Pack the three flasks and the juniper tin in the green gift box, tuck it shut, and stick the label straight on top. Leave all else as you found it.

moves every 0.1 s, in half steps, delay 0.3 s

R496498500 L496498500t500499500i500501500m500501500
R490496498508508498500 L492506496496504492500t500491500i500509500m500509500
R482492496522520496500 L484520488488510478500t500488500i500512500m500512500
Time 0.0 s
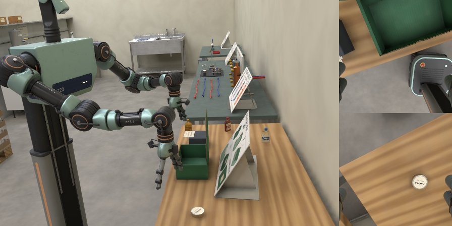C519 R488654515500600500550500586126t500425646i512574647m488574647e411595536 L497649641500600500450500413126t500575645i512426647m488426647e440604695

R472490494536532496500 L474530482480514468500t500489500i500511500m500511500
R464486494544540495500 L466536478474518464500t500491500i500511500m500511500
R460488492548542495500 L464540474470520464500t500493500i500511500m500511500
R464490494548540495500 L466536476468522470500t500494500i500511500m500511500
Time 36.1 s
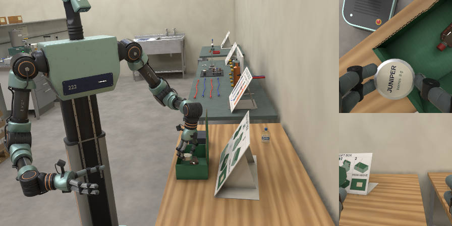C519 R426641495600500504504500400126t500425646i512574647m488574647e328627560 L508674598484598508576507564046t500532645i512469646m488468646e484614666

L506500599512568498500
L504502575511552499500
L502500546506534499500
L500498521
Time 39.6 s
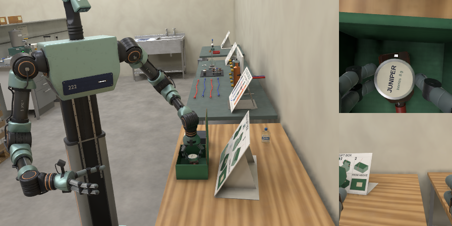C519 R426641495600500504504500400126t500425646i512574647m488574647e328627559 L516696633503597524599500488049t500534645i512467647m488467646e480605683

hold
hold
R489494506499500503500 L498492501
R475486516499500507500 L498482501499502498500
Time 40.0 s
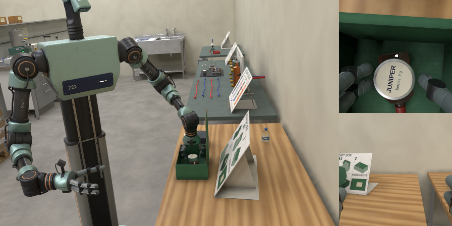C519 R426641495600500504504500400126t500425646i512574647m488574647e328627559 L516696634503597524599500488061t500540645i512462647m488461646e480605683

R456478528499500514500 L496456502
R438468540500500521500 L488420504
R430462547500500525500 L478402498500492500500t500497500i500502500m500502500
R433460548501498527500 L471404484500478500500t500494500i500505500m500505500
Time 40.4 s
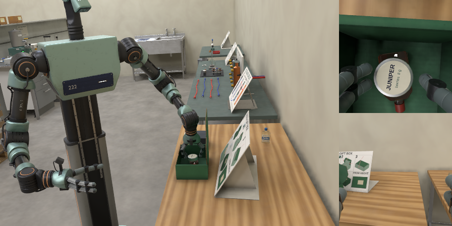C519 R423639497600504504504500400126t500425646i512574647m488574647e324626560 L516693633504597524599499487062t500540645i512461647m488461646e481604684

R442466540500498525500 L475414466498458501500t500499500i500501500m500501500
R455474531500498521500 L487426443496432502500
R469482523500498513500 L500432425496414505500
R486490512501498506500 L510434417494408506500
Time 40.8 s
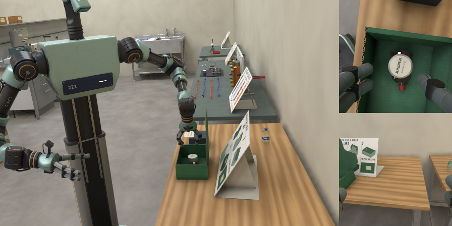C519 R410633505598522504504500400126t500425646i512574647m488574647e299614561 L512676632503597524600498495059t500538645i512462647m488462646e498583688

L513438418494408506500
L512440416492408507500
L512440414491406509500
L512440414494406515500
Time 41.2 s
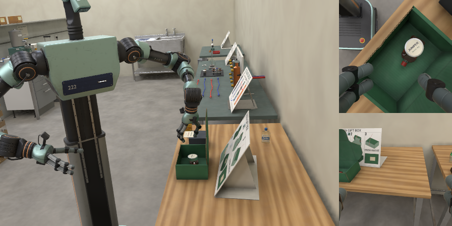C519 R403629510594533505505501400126t500425646i512574647m488574647e284598553 L512658615486598516581502558059t500539645i512463647m488462646e507577681

L516440412493408517500
L517444414493410520500
L519442413494410523500
L519442413495412525500
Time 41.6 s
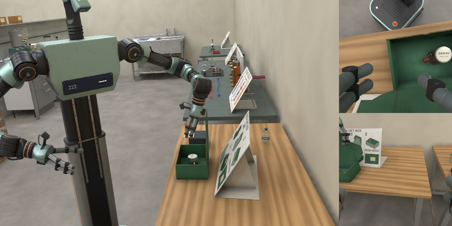C519 R403629510594533506505501400126t500425646i512574647m488574647e285598553 L515645595472596497523510597059t500539645i512462647m488462646e508584674

L520442410494410526500
L520444412495412528500
L518448420495420525500
L514456433495434521500
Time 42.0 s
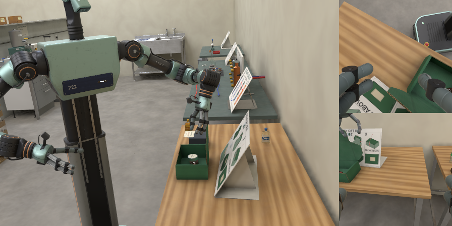C519 R403629510594533505505501400126t500425646i512574647m488574647e285598553 L519634577466591475463512592059t500539645i512462647m488462646e509590665

L507470458497456515500
L502484483498480508500
L499494498
hold
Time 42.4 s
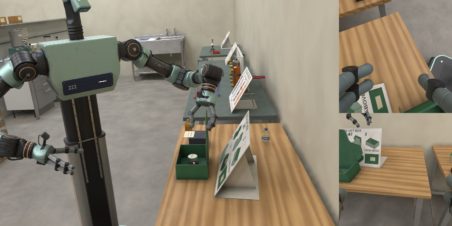C519 R403629510594533505505501400126t500425646i512574647m488574647e285598553 L523623559472584453417502555059t500539645i512462647m488462646e509595657

hold
B500501500
B500507502
B499517506
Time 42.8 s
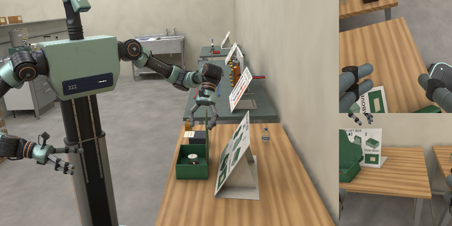C519 R403629510594533505505501400126t500425646i512574647m488574647e284598553 L523621556473582450412500547059t500539645i512462647m488462646e509596656

B498528509
L509502509 B498537512
B497545514
B497552517
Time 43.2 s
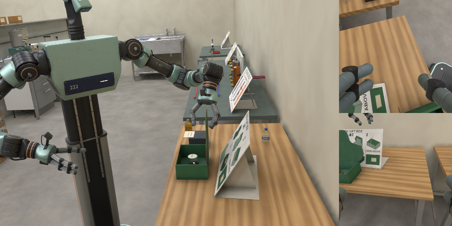C519 R407629512594532507507502400126t500425646i512574647m488574647e288598554 L527621559474582450411500546059t500539645i512462647m488462646e512596659

B496557519
B496563521
B496565521
B496568522
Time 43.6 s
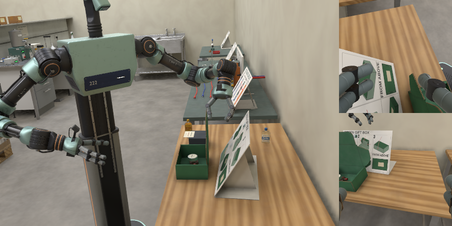C519 R427629525594533510510501401126t500425646i512574647m488574647e306598562 L544621576475582449410500543059t500539645i512462647m488462646e525596675

B495567522
B495567522
B496564521
B496560520
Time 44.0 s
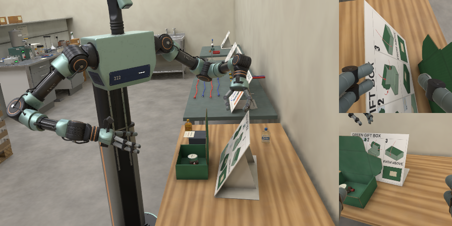C519 R459629547593533517518501402126t500425646i512574647m488574647e332598573 L573621607479582447407500536059t500539645i512462647m488462646e544596700

B496553517
B497546515
B498539513
B498529510
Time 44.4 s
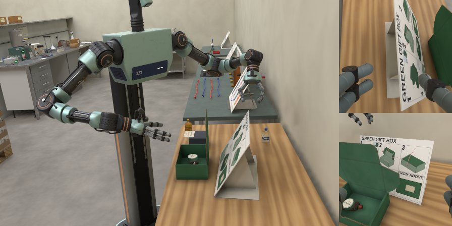C519 R486629568592533523524501403126t500425646i512574647m488574647e358598587 L596622636482582445405500530059t500539645i512462647m488462646e561596728

B499519506
B500510503
hold
hold
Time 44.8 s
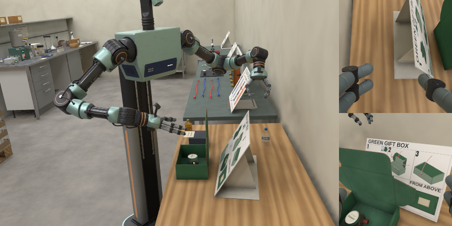C519 R500629581591533526527501404126t500425646i512574647m488574647e373598596 L607622652484582445404500527059t500539645i512462647m488462646e571596744

hold
hold
hold
hold
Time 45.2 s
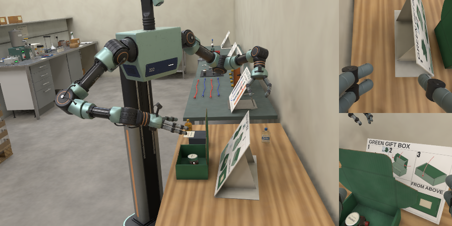C519 R501629581591533526527501404126t500425646i512574647m488574647e376598597 L608621653485582445404500527059t500539645i512462647m488462646e572596747

hold
hold
hold
R498502501 L498502501
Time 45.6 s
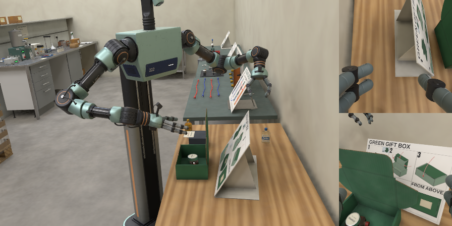C519 R501629582591533526527501404126t500425646i512574647m488574647e375598597 L608621653485582445404500527059t500539645i512462647m488462646e572596747

R499514502e500516500 L499514502e499516498
R499528502e499530498 L499528502e500532500
R498540501e501544502 L498540501e499542498
R498548501e505550509 L498546501e498544499
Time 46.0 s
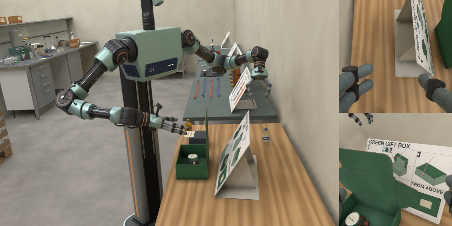C519 R501630582591533526527501404126t500425646i512574647m488574647e376599598 L608622653485582445404500527059t500539645i512462647m488462646e572596747

R498548501e504550507 L498546501e498546499
R498544501e503546503 L499544502e499546498
R499538502e500542500 L499540502e499542498
R499536502e499540498 L499538502e500542500
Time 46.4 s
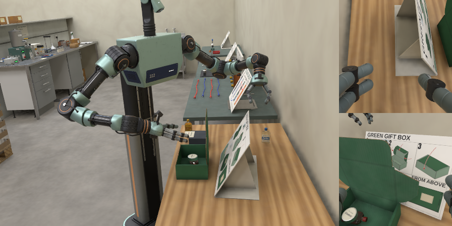C519 R501640582591533526527501404126t500425646i512574647m488574647e376607599 L608632653485582445404500527059t500539645i512462647m488462646e572604747

R498536501e499538498 L498536501e500540500
R498538501e500540500 L498536501e499540498
R498538501e500540500 L498536501e499540498
R499536502e499538496 L498536501e502540499
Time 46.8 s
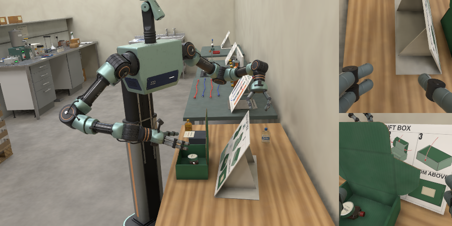C519 R501649582591533526527501404126t500425646i512574647m488574647e376617599 L608641653485582445404500527059t500539645i512462647m488462646e571614747

R499526502e494526487 L499526502e504536501
L499510502
hold
hold
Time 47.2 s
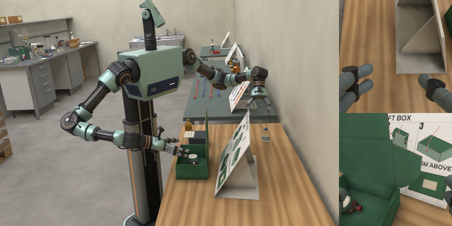C519 R501656582591533526527501404126t500425646i512574647m488574647e376626599 L608649653485582445404500527059t500539645i512462647m488462646e572623747

hold
hold
R498500501 L509510518499504502500
L522522535498508507500
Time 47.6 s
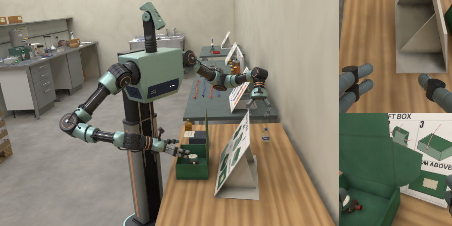C519 R501658582591533526527501404126t500425646i512574647m488574647e376627597 L608650653485582445404500527059t500539645i512462647m488462646e572625747

L539534558494510510500
L549544572491512511500
L553550579486510510500
L549550580483508507500
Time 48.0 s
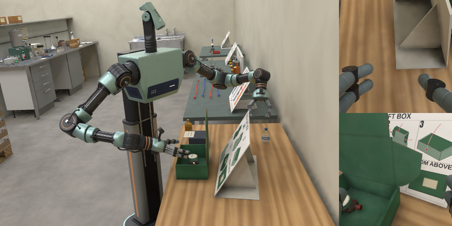C519 R501658582591533526527501404126t500425646i512574647m488574647e376627597 L611653658480581444405497531059t500539645i512462647m488462646e572623749

L548552582483506505500
L545552581480504503500
L540556578478500502500
L535560573480498502500
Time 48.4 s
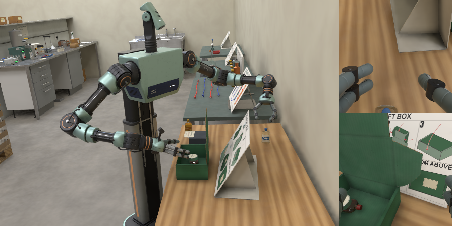C519 R501658582591533526527501404126t500425646i512574647m488574647e376627597 L623664675470573438408494538059t500539645i512462647m488462646e572619753

L523554560484498500500
L512542542487498499500
L504522522494498500500
L500506506
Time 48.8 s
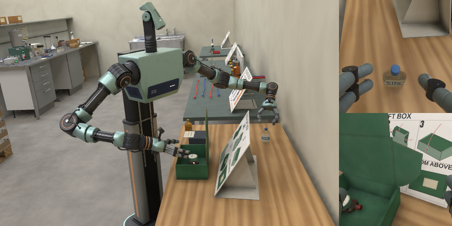C519 R501658582591533526527501404126t500425646i512574647m488574647e376627597 L631675689469562428408498538059t500539645i512462647m488462646e573622749

hold
hold
L493510491
L491524482
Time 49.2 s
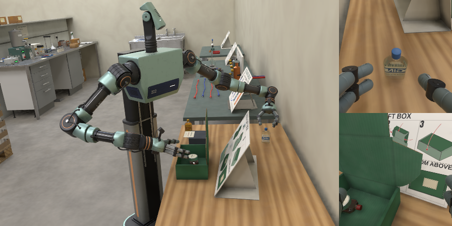C519 R501658582591533526527501404126t500425646i512574647m488574647e376627597 L632681695469557424407500537059t500539645i512462647m488462646e575623744

L486538471
L484546463500498500500
L483542461
L485534467
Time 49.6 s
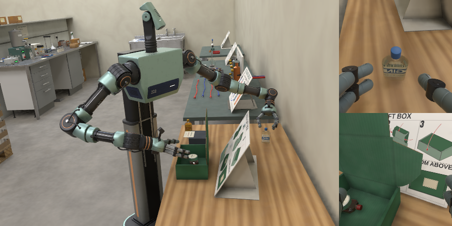C519 R501658582591533526527501404126t500425646i512574647m488574647e376627597 L631685692469558424407500538059t500539645i512462647m488462646e574625743

L489522476
L491516482
hold
hold
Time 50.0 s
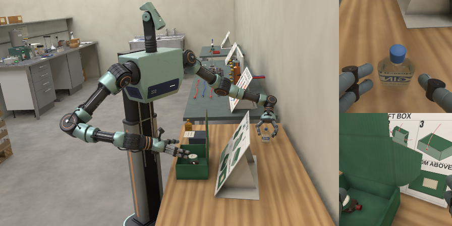C519 R501658582591533526527501404126t500425646i512574647m488574647e376627597 L628694684470557424407500537059t500539645i512462647m488462646e573630737

hold
L498498501
hold
L498498501
L499498502t500496500i500504500m500504500
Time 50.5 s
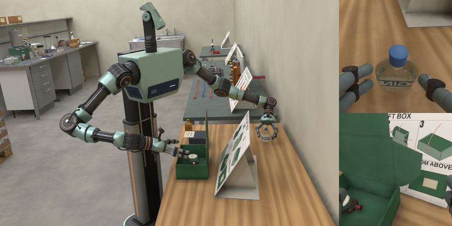C519 R501658582591533526527501404126t500425646i512574647m488574647e376627597 L628695683470558424407500537059t500539645i512462647m488462646e572631736

Lt500488500i500512500m500512500
Lt500496500i500503500m500503500
Lt500498500i500502500m500502500
Lt500501500i500505500m500505500
Lt500493499i500506499m500505499
Lt500487497i500510498m500510498
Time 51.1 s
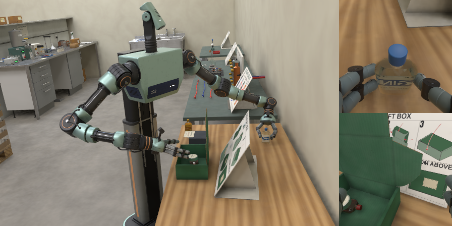C519 R501658582591533526527501404126t500425646i512574647m488574647e376627597 L628695683470558424407500537046t500532646i512469647m488469646e572631736

Lt500482495i500511497m500511497
Lt500484496
Lt500484496i500512497m500512498
L498494501
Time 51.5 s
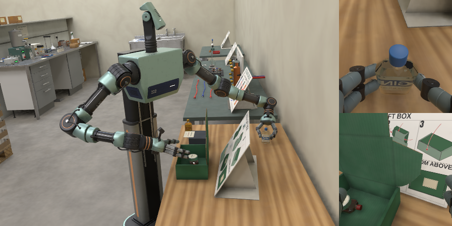C519 R501658582591533526527501404126t500425646i512574647m488574647e376627597 L628695683470558424407500537042t500531645i512472646m488471646e572631736

L498484501
L499468502m500512497
L499444502
L499422502498500501500
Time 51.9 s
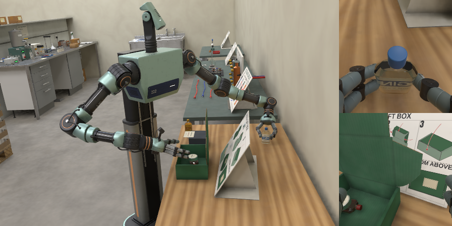C519 R501658582591533526527501404126t500425646i512574647m488574647e376627597 L628695683470558424407500537041t500530645i512472646m488471646e572631736

L499404502
L498392501
L498390501
L498392501
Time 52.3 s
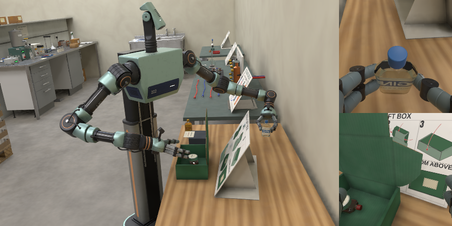C519 R501658582591533526527501404126t500425646i512574647m488574647e376627597 L628684683470558424407500537041t500530645i512472646m488471646e571628744

L496412501
L496434499
L498466499
L498488501
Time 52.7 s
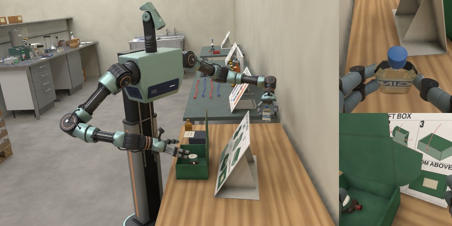C519 R501658582591533526527501404126t500425646i512574647m488574647e376627597 L628661683470557424407500536041t500530645i512472646m488471646e572615757

hold
hold
hold
R496490501e500492500 L498488501e500492500
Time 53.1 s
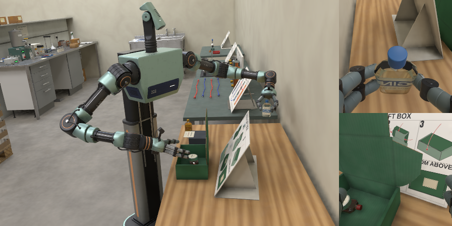C519 R501658582591533526527501404126t500425646i512574647m488574647e376627597 L628653683470557424407500537041t500530645i512472646m488471646e573608760

R498474501e500476500 L498472501e500476500
R498460501e499462498 L498458501e500460500
R496448501e497448490 L496448501e501452502
R496448501e495446491 L496446501e501450502
R496452501e499452496 L496450501e501454502
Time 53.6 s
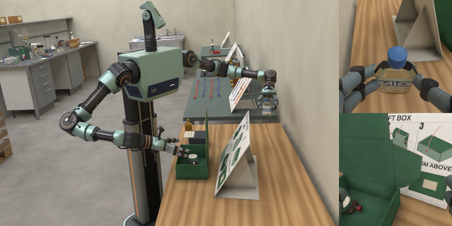C519 R501655582591533526527501404126t500425646i512574647m488574647e375625597 L628650683470557424407500537041t500530645i512472646m488471646e574606760

R498458501e501460502 L496456501e500460500
R498458501e500462500 L498458501e499462498
R498460501e501464502 L498460501e499464498
R498466501e505470509 L498464501e499466496
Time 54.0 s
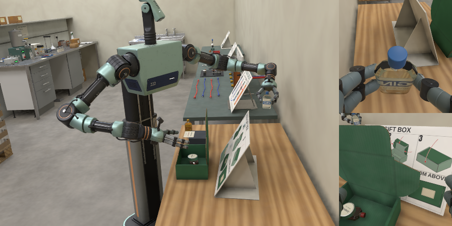C519 R501645582591533526527501404126t500425646i512574647m488574647e375613595 L628639683470557424407500537041t500530645i512472646m488471646e574595761

R496480499e506484515 L496478501e498478494
hold
R498498501
hold
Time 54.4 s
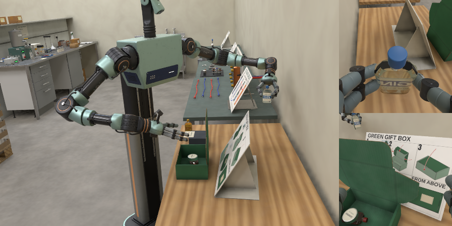C519 R501637582591533526527501404126t500425646i512574647m488574647e375605596 L628632683470557424407500537041t500530645i512472646m488471646e574587760

hold
hold
B498498499
B493491497
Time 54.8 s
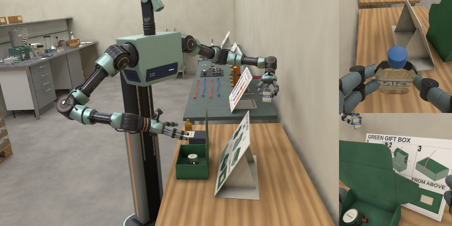C519 R501636582591533526527501404126t500425646i512574647m488574647e376605598 L628631683470557424407500537041t500530645i512472646m488471646e573586760

B485482494
B476473490
L485488500501500498500 B469465487
B464459485
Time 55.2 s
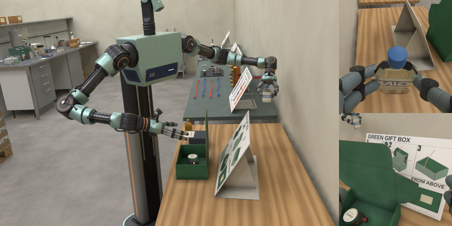C519 R500636582591533526527501404126t500425646i512574647m488574647e373605598 L627631682469557424407499537041t500530645i512472646m488471646e572586760

B461455483
L498498501 B459453482
B459453483
B460453483
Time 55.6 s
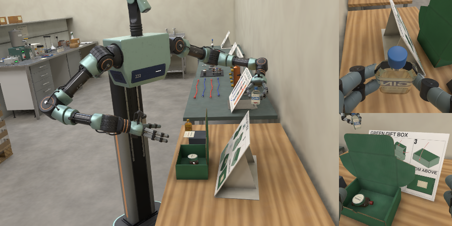C519 R480636579592533523524501403126t500425646i512574647m488574647e351604599 L610631676467557425408500540041t500530645i512472646m488471646e555585755

B464458484
B468463486
B474470489
B480477491
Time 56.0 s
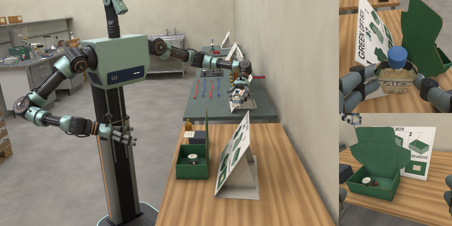C519 R443636577593533518518501402126t500425646i512574647m488574647e319605604 L578630665463557427411500545041t500530645i512472646m488471646e532586747

B488486495
hold
hold
hold
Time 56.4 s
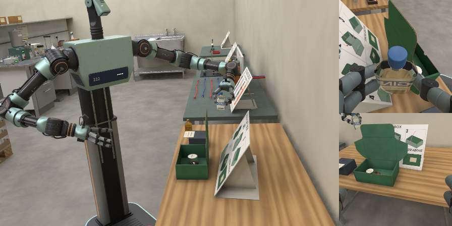C519 R420636576594532514515501401126t500425646i512574647m488574647e298605608 L558630660461558428412500548041t500530645i512472646m488471646e516586743

hold
hold
hold
hold
